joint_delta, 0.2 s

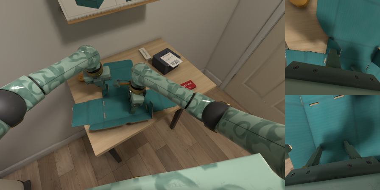R joints 43 9 -52 76 77 -103 -15, 467 -21 17, -1 25 -97, 100 4 0, 70. L joints 67 13 -76 56 89 -90 72, 572 101 50, 9 -5 -99, 4 -100 5, 0. Torso joints 389. Base. Head -10 55. Camera 117 -13 595, 56 -10 -82, -18 -98 0

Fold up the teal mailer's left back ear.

R491498497486480522482499 L484477510456487544459500 T499 E500500
